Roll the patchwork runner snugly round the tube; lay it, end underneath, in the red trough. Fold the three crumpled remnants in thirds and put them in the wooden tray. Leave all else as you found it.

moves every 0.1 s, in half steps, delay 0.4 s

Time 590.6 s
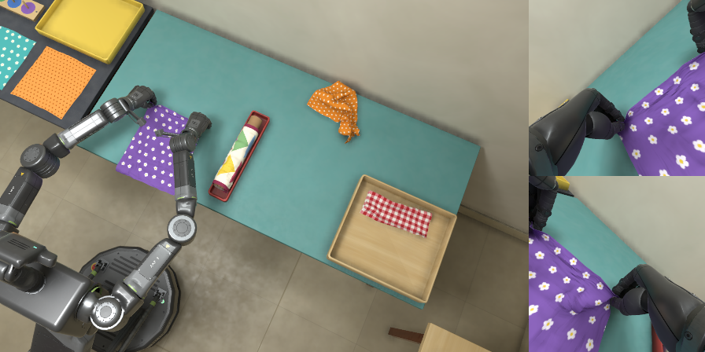C573 R435893421506598520528479594000t515542625i522551626m504550625r487547622l472549610e431850309 L387893446511598517447521418000t515460625i521449626m504453626r488453622l473451610e305853370

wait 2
R498492492e503492499 L498492492
R496484486501502498500 L497486485503500499500
R495476479504502497500 L493476476
R494472474505500498500 L492474468504500497500
R492472468505500498500 L490472463506500497500
R490474468505500498500 L488478459
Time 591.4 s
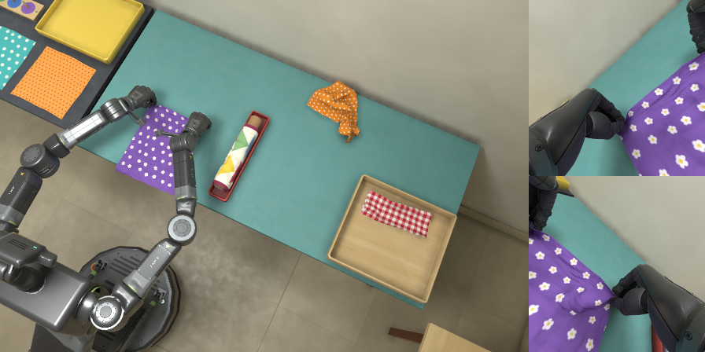C573 R435893421506598520528479594000t515542625i522551626m504550625r487547622l472549610e431849309 L387893445512598517447521418000t515460625i521449626m504453626r488453622l473451610e304853370

R489482465505500498500 L487482457504500497500e462500507
R489486462505500498500 L485486456505500496500e462500507
R488492459505500498500 L484490453506500497500
R485494460505500498500 L482496454505500496500
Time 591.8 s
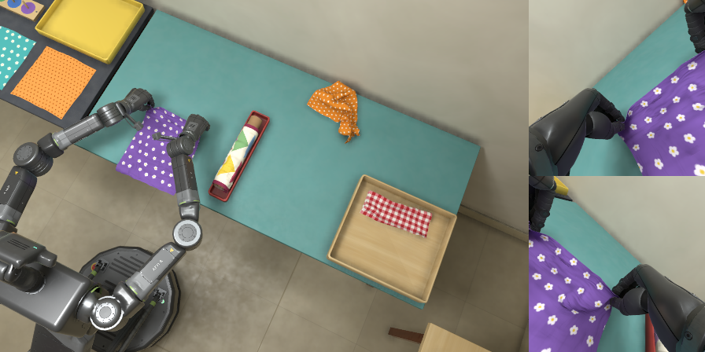C573 R434888417508597523529476593000t515542625i522551626m504550625r487547622l472549610e437848304 L386888440513597521447524419000t515460625i521449626m504453626r488453622l473451610e297853372

R483500459507500499500 L481502456505500496500
R482506458508500498500e524508468 L481504456506500497500
R480512457508500498500 L481510456506500497500
R480512457506500497500 L482512458506500497500
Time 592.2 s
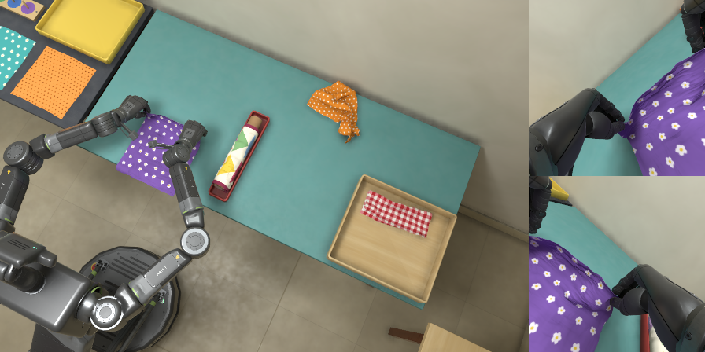C573 R432886410509596527528472592000t515541625i522551626m504550625r487547622l472549610e443848298 L384886432515596524448529420000t515460625i521449626m504453626r488453622l473451610e289854373

R481516460505500498500 L480516462505500496500
R483516464505498498500 L483516464505500496500
R484520466505498498500 L484520466505500496500
R487520470505500498500 L485520469505500498500e480514494
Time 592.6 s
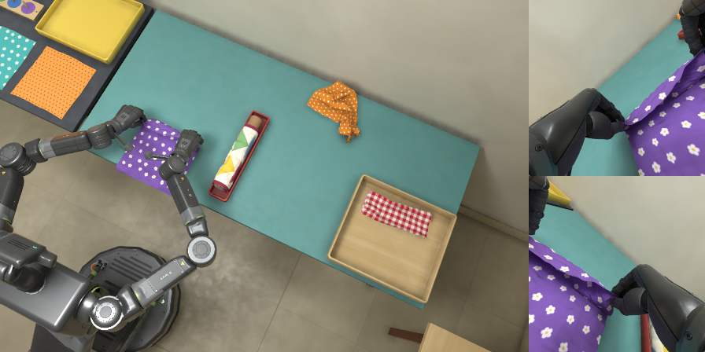C573 R428887402510594532528466590000t515541625i522551626m504550625r487547622l472549610e448850291 L380887423518594528449533421000t515460625i521449626m504453626r488453622l473451610e281857373

R486520472505500498500 L486520472505500498500e482512495
R486518475 L488518476
R488518476503500499500 L490520476501500498500
R491518479 L490516481
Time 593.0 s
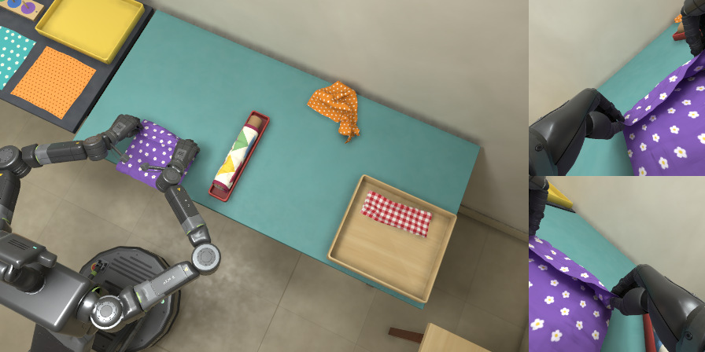C573 R425890395512593536527462589000t515541625i522551626m504550625r487547622l472549610e451854286 L377891416520593532450538422000t515460625i521449626m504453626r488453622l473451610e276862372

R493516483 L492514482
R493512487 L492514485
R494508490 L494508490
R495506493 L495506493
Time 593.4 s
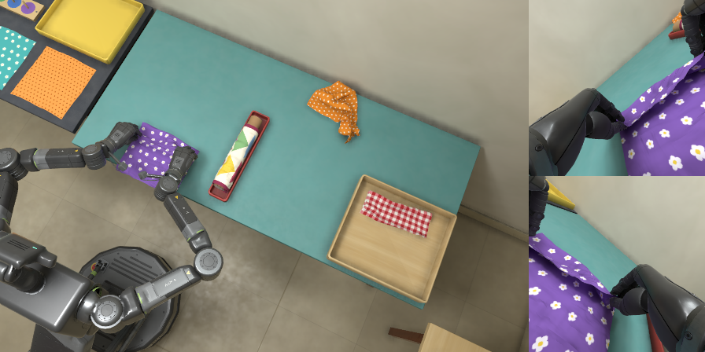C573 R423895390512591539527460587000t515541625i522551626m504550625r487547622l472549610e453857282 L375895411521592534450540423000t515460625i521449626m504453626r488453622l473451610e272864370

hold
hold
hold
R499496497497500501500 L499498497499500502500
